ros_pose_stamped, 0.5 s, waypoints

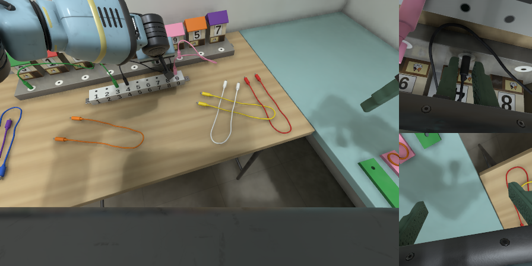R 428 -391 185, 8 1 -100, -7 100 1, 110. L 748 156 47, 62 20 -76, -31 95 0, 20. Base. Head 0 60. Camera 213 0 442, 50 0 -87, 0 -100 0
right_pose: {position: {x: 0.4279, y: -0.3908, z: 0.1851}, orientation: {x: -0.037, y: 0.999, z: 0.004, w: 0.038}}
right_gripper: {position: 0.1100}
left_pose: {position: {x: 0.7478, y: 0.1557, z: 0.0469}, orientation: {x: -0.145, y: 0.927, z: 0.054, w: 0.341}}
left_gripper: {position: 0.0198}
base: {forward: 0.0000, left: 0.0000, turn_left: 0.000}
head: {pan: 0.001, tilt: 1.052}

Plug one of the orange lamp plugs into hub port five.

right_pose: {position: {x: 0.4278, y: -0.3909, z: 0.1848}, orientation: {x: -0.037, y: 0.999, z: 0.004, w: 0.038}}
left_pose: {position: {x: 0.7314, y: 0.1506, z: 0.0630}, orientation: {x: -0.145, y: 0.927, z: 0.055, w: 0.340}}
base: {forward: 0.0001, left: 0.0000, turn_left: 0.000}
head: {pan: -0.002, tilt: 1.051}
